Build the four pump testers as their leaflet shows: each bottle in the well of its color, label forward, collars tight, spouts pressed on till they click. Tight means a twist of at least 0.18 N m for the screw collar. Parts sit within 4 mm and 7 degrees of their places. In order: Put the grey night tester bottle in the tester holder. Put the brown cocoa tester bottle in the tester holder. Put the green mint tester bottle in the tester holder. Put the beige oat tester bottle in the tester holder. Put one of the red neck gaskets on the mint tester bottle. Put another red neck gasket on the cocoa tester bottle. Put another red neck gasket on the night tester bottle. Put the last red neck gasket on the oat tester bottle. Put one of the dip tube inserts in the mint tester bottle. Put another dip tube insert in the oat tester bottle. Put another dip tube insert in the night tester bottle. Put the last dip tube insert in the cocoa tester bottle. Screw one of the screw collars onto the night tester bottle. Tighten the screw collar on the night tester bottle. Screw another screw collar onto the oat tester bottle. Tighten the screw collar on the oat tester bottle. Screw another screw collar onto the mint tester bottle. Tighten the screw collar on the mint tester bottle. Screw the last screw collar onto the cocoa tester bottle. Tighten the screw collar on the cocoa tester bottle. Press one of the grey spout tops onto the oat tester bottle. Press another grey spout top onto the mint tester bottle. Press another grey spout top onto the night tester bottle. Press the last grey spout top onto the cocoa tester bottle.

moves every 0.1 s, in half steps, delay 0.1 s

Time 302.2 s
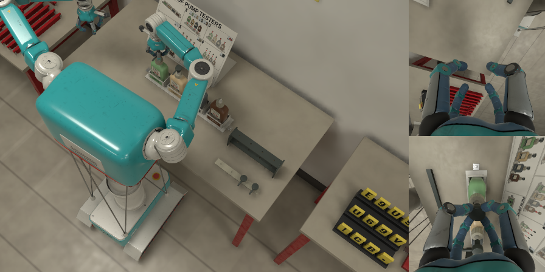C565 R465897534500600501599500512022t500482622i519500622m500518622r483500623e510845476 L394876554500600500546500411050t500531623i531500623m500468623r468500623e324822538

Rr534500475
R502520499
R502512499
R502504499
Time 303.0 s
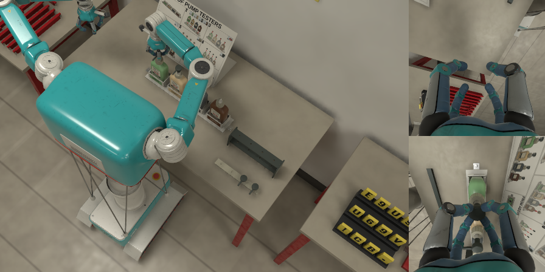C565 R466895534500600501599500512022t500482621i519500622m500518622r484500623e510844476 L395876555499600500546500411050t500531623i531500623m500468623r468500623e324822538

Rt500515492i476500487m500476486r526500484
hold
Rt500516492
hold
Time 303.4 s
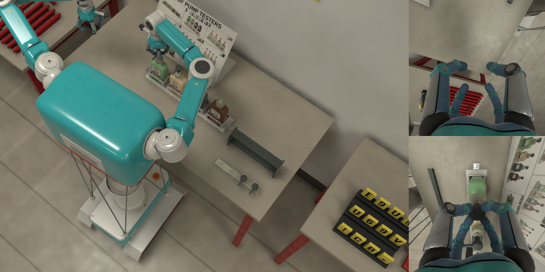C565 R466894534500600501599500512023t500482622i519500622m500518622r483500623e510844476 L395876555499600500546500411050t500531623i531500623m500468623r468500623e324822538

hold
R499502498
R499506498
R497506499
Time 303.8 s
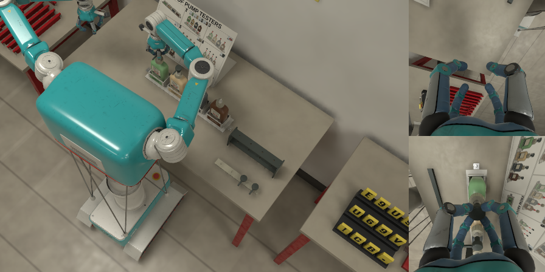C565 R466895534500600501599500511023t500482622i519500622m500518622r483500623e510844476 L395876555499600500546500411050t500531623i531500623m500468623r468500623e324822538

R497504499
hold
hold
Rt500517491i474500485m500474485r528500483
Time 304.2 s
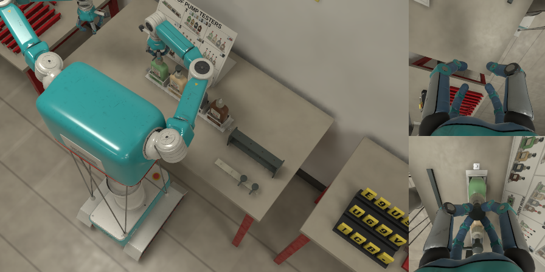C565 R465896534500600501599500512023t500482622i519500622m500518622r483500623e510845476 L395876555499600500546500411050t500531623i531500623m500468623r468500623e324822538

Rt500520488i471500482m500471481r530500479
Rt500516491i476500486m500476486r525500484
Rt500506498i491500497m500491497r509500496
Rt500499500i501500500m500501500r499500500
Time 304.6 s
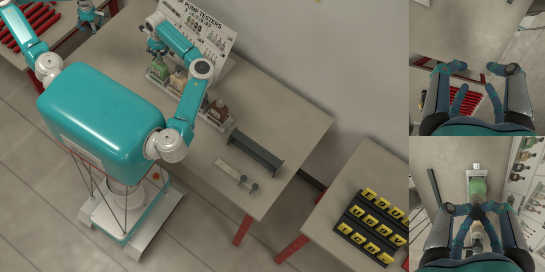C565 R465896534500600501599500512023t500482622i519500622m500518623r483500623e510845476 L395876555499600500546500411050t500531623i531500623m500468623r468500623e324822538

Rt500498500i502500500m500502500r498500500
Rt500497500i503500500m500503500r497500500
Rt500496500i504500500m500504500r497500500
Rt500492500i508500500m500508500r490500500
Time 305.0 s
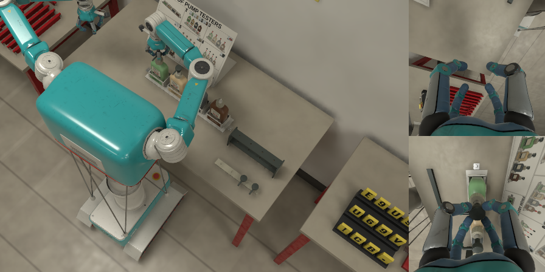C565 R465896534500600501599500511029t500479622i522500623m500521623r480500623e510845476 L395876555499600500546500411050t500531623i531500623m500468623r468500623e324822538

Rt500494500r491500500
Ri504500500
hold
R501494497
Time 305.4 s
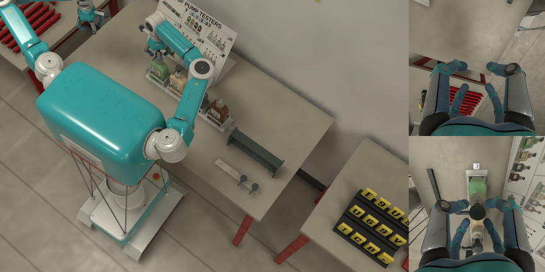C565 R465896534500600501599500511042t500472623i529500623m500528623r472500623e510845476 L395876555499600500546500411050t500531623i531500623m500468623r468500623e324822538

R507478495t500499501
R516462487
R542460464
R570466442
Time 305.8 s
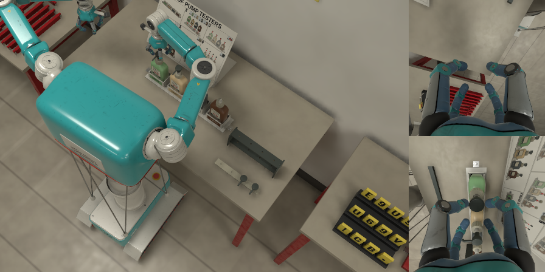C565 R470890531500600501599500511044t500471623i529500623m500528623r471500623e515842474 L394876555500600500546500411050t500531623i531500623m500468623r468500623e324822538

R591478425
R596492417e606500430
R594498411
R593498408
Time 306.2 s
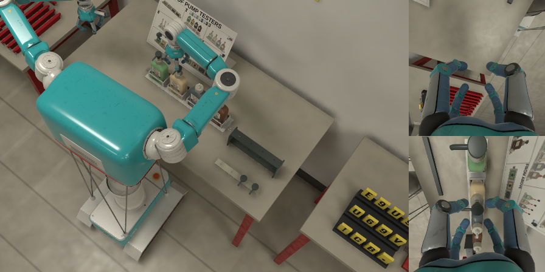C565 R490888514500600501599500511044t500471624i529500623m500528623r471500623e538842459 L395876555500600500546500411050t500531623i531500623m500468623r468500623e324822538

R591500408
R590502406
R585504404
R583506399
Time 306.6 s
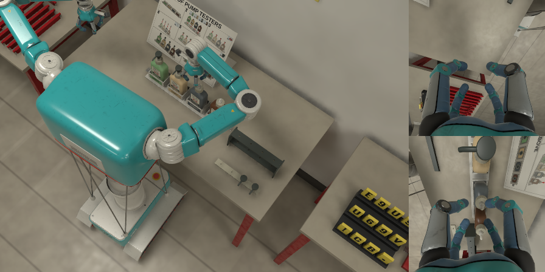C565 R509889494500600501599500511044t500471624i529500623m500528623r471500623e555843437 L395876555500600500546500411050t500531623i531500623m500468623r468500623e324822538

R580508398
R577510396e536486372
R573514396e522476365
R570518395e509474359
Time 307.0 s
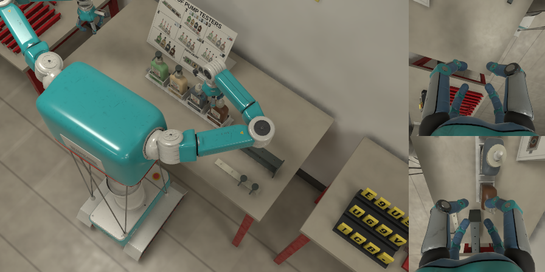C565 R526891471500600501599500512044t500471624i529500623m500528623r471500623e563841408 L395876555499600500546500411050t500531623i531500623m500468623r468500623e324822538

R566534394499500498500
R561546399
R557554400
R555558399
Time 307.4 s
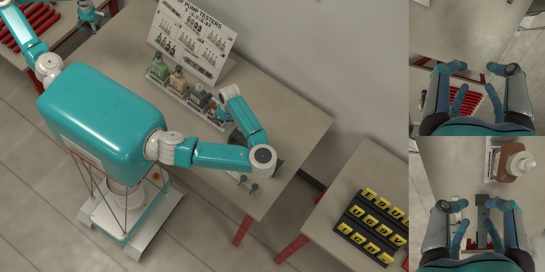C565 R539901449500600501599500511044t500471624i529500623m500528623r471500623e560835380 L395876555499600500546500411050t500531623i531500623m500468623r468500623e324822538

R552560398
R550558397
R545558396
R543560397
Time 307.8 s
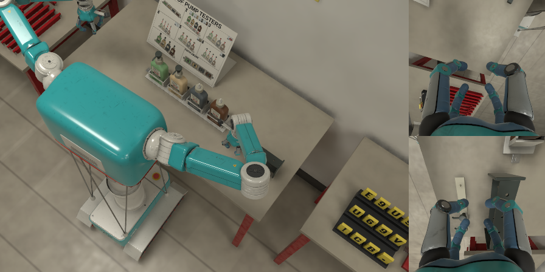C565 R550914427500600500599500512044t500471624i529500623m500528623r471500623e550825363 L395876555499600500546500411050t500531623i531500623m500468623r468500623e324822538

R541564402
R535564409
R525554432
R515542457
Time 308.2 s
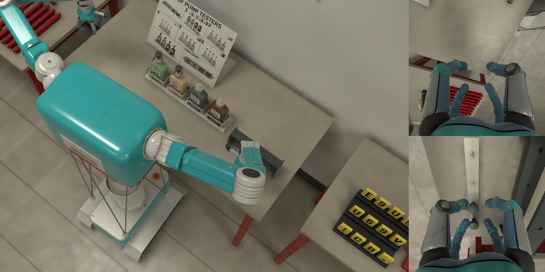C565 R557927409500600500599500511044t500471624i529500623m500528623r471500623e546821360 L395876555499600500546500411050t500531623i531500623m500468623r468500623e324822538

R507524480
R502508493
hold
hold
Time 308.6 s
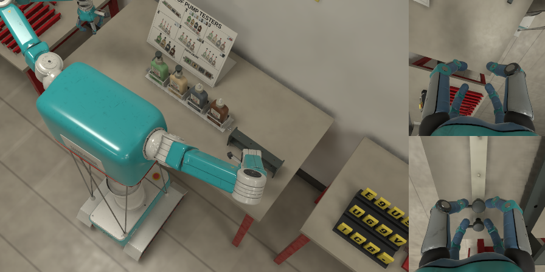C565 R558931406500600500599500511044t500471624i529500623m500528623r471500623e547822359 L395876555499600500546500411050t500531623i531500623m500468623r468500623e324822538

hold
hold
hold
R501498502
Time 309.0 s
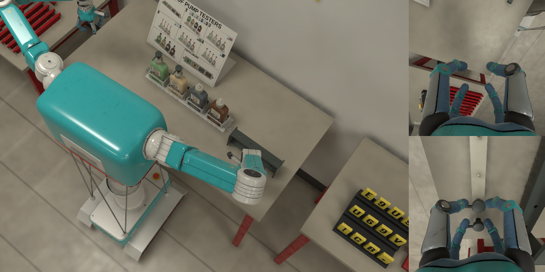C565 R558931406500600500599500511044t500471624i529500623m500528623r471500623e547823359 L395876555499600500546500411050t500531623i531500623m500468623r468500623e324822538

hold
hold
hold
R501504502500498500500
